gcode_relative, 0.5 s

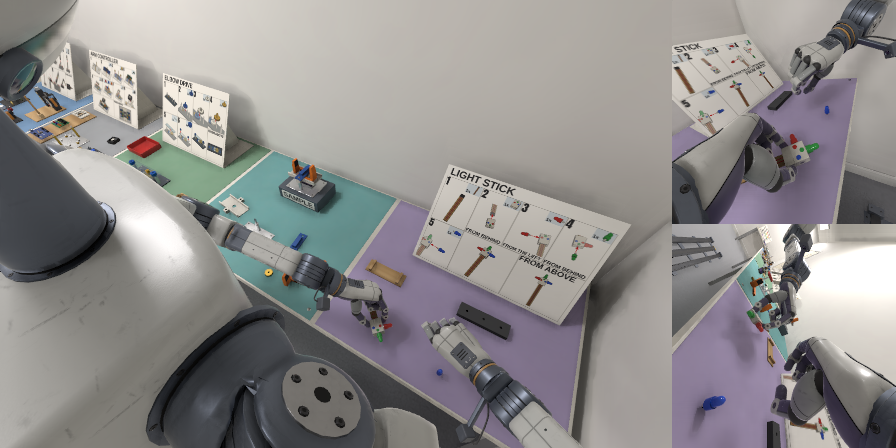R 426 -261 81, 53 35 -77, -3 92 39, 13, tips 17 27 107, 17 67 108, 6 44 74, -10 40 66, -21 39 60. L 371 -116 50, -10 -47 -88, -77 59 -23, 15, tips 15 -25 124, 15 -65 125, 7 -45 63, -10 -43 56, -22 -42 51. Base. Camera 83 -269 810, 48 45 -76, 64 -76 -5

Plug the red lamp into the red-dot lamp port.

T1 G91 G1 X-17.5 Y-9.7 Z-13.1 A-7.9 B-10.5 C2.0 S12.5
T2 G91 G1 X-25.8 Y34.9 Z-17.5 A13.3 B6.7 C7.2 S0.3
T2 M100 (thumb) -0.1 0.0 -0.1
T2 M100 (index) 0.2 -0.4 0.7
